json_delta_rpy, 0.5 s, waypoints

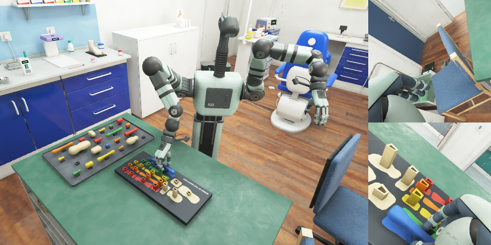R 488 -274 48, 15 17 -97, 76 -65 1, 9, tips 13 24 105, 13 55 105, 5 36 61, -9 34 55. L 436 352 318, 0 0 -100, -100 0 0, 81, tips 13 10 103, 18 -89 104, 3 -89 105, -11 -90 102. Base. Camera 1265 -235 796, -84 4 -54, 1 100 5

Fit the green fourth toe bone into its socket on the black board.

{"right": {"position": {"x": 1.2, "y": -21.1, "z": 29.8}, "rotation": {"roll": 0.4, "pitch": -0.3, "yaw": -3.9}, "grip": 0.15, "thumb": {"thumb_x": 0.0, "thumb_y": -2.0, "thumb_z": 0.0}, "index": {"index_x": 0.0, "index_y": 1.2, "index_z": 1.1}, "middle": {"middle_x": 0.1, "middle_y": 0.0, "middle_z": 0.8}, "ring": {"ring_x": 0.0, "ring_y": -0.4, "ring_z": 0.4}}, "left": {"position": {"x": 0.1, "y": 0.1, "z": 0.0}, "rotation": {"roll": 0.0, "pitch": -0.1, "yaw": 0.0}}, "base": {"forward": -0.2, "left": 0.0, "turn_left": 0.0}}
